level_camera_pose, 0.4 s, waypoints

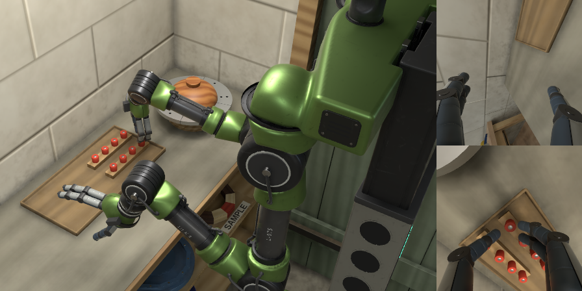R -194 1115 1332, 0 100 0, 42 0 -91, 28, tips 0 -23 145, 12 22 147, -12 22 147. L -278 1000 888, -84 46 28, 44 89 -15, 126, tips 0 75 145, 12 -74 147, -12 -74 147. Base. Camera 1180, 3 65 76, 100 -4 0
R451779583500600500542500409028t500500500i500500500m500500500 L430750472416546528544589485126t500500500i500500500m500500500 B500500500

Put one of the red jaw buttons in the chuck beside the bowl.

R452785583500600500542500409029m500501500
